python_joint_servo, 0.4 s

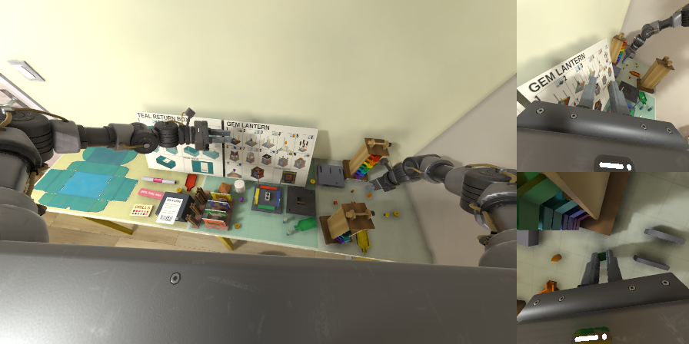R joints 59 47 -105 46 -35 12 74, 548 -540 24, 21 9 -97, 41 -91 0, 14. L joints 80 46 -120 93 15 24 -107, 584 145 309, 27 -92 -28, -96 -28 1, 25. Torso joints 916. Base. Camera 119 3 798, 53 3 -85, 5 -100 0
right.servo_j([1.038, 0.812, -1.839, 0.809, -0.610, 0.212, 1.299])
right.gripper.move(0.014)
left.servo_j([1.401, 0.809, -2.100, 1.619, 0.264, 0.425, -1.867])
left.gripper.move(0.025)
torso.move(0.916)
base.move(0.000, 0.000, 0.000)

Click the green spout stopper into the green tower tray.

right.servo_j([1.102, 0.885, -1.837, 1.017, -0.671, 0.100, 1.287])
right.gripper.move(0.000)
left.servo_j([1.402, 0.811, -2.101, 1.622, 0.264, 0.424, -1.868])
